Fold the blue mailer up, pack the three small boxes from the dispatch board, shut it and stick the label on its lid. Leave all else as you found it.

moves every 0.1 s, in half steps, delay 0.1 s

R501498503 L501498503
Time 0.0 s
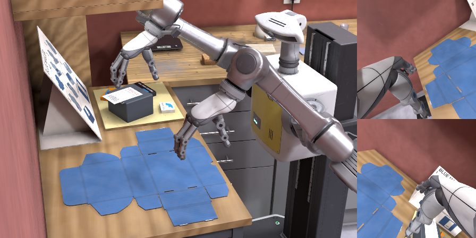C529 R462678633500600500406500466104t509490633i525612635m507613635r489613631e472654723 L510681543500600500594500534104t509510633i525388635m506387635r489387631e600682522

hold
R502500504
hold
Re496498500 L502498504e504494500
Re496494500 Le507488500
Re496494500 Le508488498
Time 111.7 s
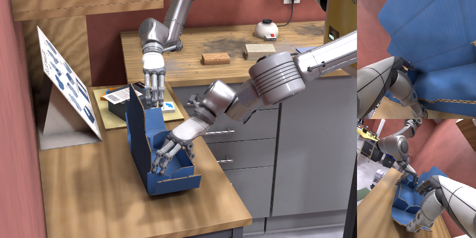C529 R477696639499594467500467406085t511503634i525605636m506603635r489603632e519604730 L490719581478597488568524570104t508513632i525385634m507364625r488374624e551633535

R495506529495512502500t500502500i500498500m500497500r500499500 Lt500493502r500501501
R495506529495512502500t500498499i500495499m500495500r500496500 Lt500494501
R496508528493510501500t499495499i500496498m500496500r500496500 Lt499497500
R496508528494512499500t500501499i500499499m500495500r500496500 Lt499498500r500502501
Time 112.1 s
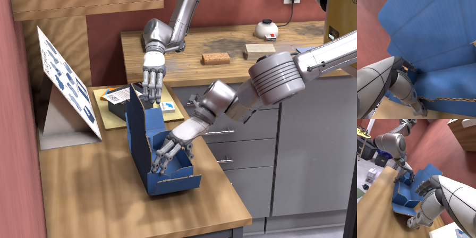C529 R476698645496593463494463407076t511506634i525598636m506597635r489599632e523608738 L490719581478597488568524570104t509507633i525389635m507364625r488375625e551633535

R495506529496512500500t501503500i500497500m500495500r500496500 Lt499499500
R495506529495512502500t501504500i500495500m500496500r500496500 Lt499499500
R494506528495512502500t501504500m500495500r500496500 Lt499500500r501502501
R495506527493512501500t501504500i500495500r500496500 Lt499499500
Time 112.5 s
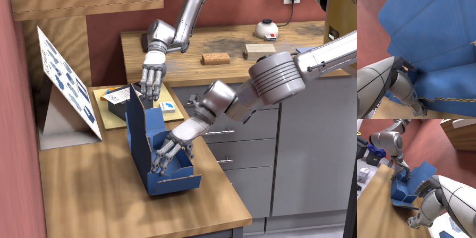C529 R474699652492591460484459410064t512511634i525593635m506590635r489594632e528612745 L490719581478597488568524570104t509506633i525389635m507364625r488376625e551633535

R495506527493512501500t501504500i500495500m500495500r500495500 Lt499501500i500499500
R495508527496512500500t501504500i500495500r500495500 Lt499503499i500498499m499518507
R493508526496512500500t501504500i500495500m500496500r500495500 Lt499504499i500498499m499517507
R494510519495510502500t501504500i500495500m500496500r500495500 Li500498499
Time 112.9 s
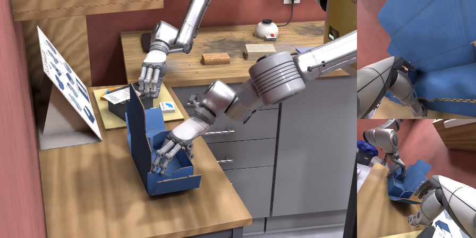C529 R473701658488589456477455414054t513516634i525586635m506585636r489587632e533617751 L490719581478597488568524570104t509510632i525387634m507364625r489376625e551633534

R497516514495510502500t501504500i500495500m500495500r500495500 Lt499502499
R498522508t501504500i500496500r500495500 Lt499502499
R497526501t501504500i500495500m500496500r500495500 Li500499500
R497530494i500496500m500496500r500495500e486516483
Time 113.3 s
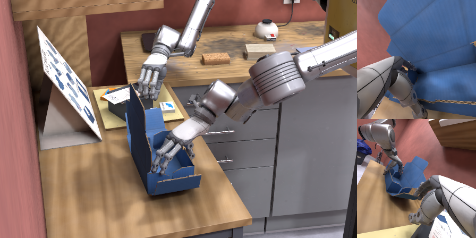C529 R472705660486588455474453416045t514520634i525581635m506581636r489582632e534622752 L490719581478597488568524570104t509512631i525385634m507364625r489376625e551633534

R500536491t501503500i500495500m500495500r500495500e488522484
R501534489t501503500
R502532488t501504500
R506518476t500504499i500497499m500498499
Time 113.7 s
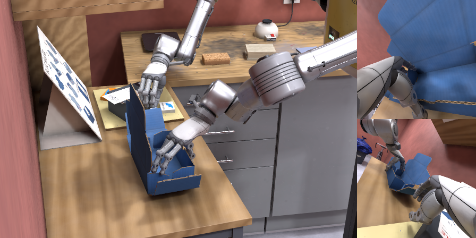C529 R472713658486588455474453416036t514524634i524576635m506576635r489577632e533627750 L490719581478597488568524570104t508513631i525385634m507364625r489376625e551633534

R512508465t501510498i500493499m500496499
R513500459t500499500i501500500m501500500
R513498459500498500500t499497501i500503500m500502500
R510488456500490500500i500505501
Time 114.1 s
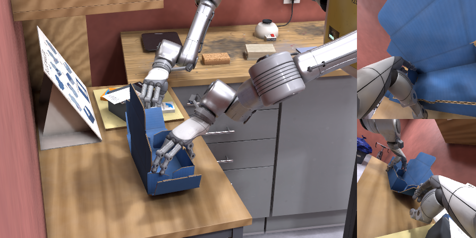C529 R474714651487588455474453415032t515526633i525574635m507575635r489577632e532631748 L491719581478597488568524570104t509513631i525385634m507364625r489376625e551633534

R508480452500482500500m500502501r500501500 Lm499516506
R504474450500478500500t500499500m500502500
R504474447500476500500t500498500i500502500m500502500r500502500
R500478445500474500500
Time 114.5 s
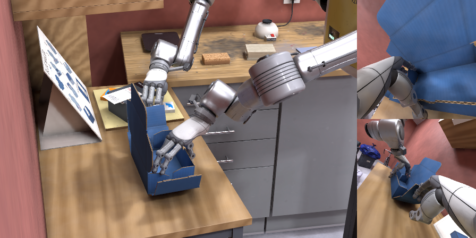C529 R475708639494588453490453413037t514524634i524576635m506577635r489578632e524625739 L491719580478597487567524570104t508513631i525385634m506364625r489377626e551633534

R499482443500472500500i500504500m500502500r500502500
R499488438503472499500t500499500i501505500
R499498434503474499500t500498500i501505500m501505501
R501506435503474499500i500504500m501506501r500501500e463498409
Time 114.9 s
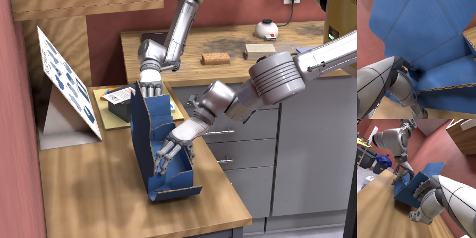C529 R475706629502588452505452412040t514523634i525580635m506578635r489580632e516621724 L490719580479597488567523570104t508513631i525385634m503360623r489377626e551633534

R501512444503476499500t500498500i500501500m501506501r500502500
R500516450502478501500m500506500
R501518460502482501500
R502508479502490501500 Lt499505497i500495497m501500500
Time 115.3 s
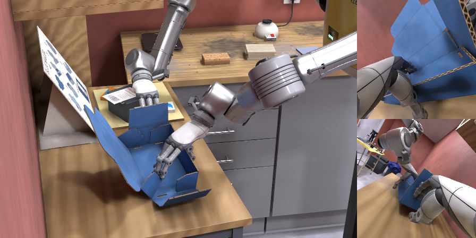C529 R474710617511588454520453414046t514521634i525582635m507584635r489582632e511623708 L490722580482598491568519570104t509512631i525385634m506380631r489377626e551633534

Rm500500501 Lr500502501
Rm500498500 Lt499505498i500495497m500499500r500501501
R504498500m500497500 L503498499
hold
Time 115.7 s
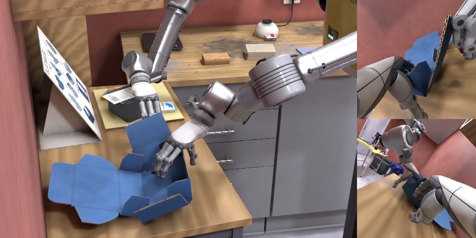C529 R475710617511588454520453414045t514521634i525582635m507582636r489582632e511623707 L491721581482598491568519570104t508518629i525379630m506379631r489378627e551633533

hold
hold
L502500496
hold
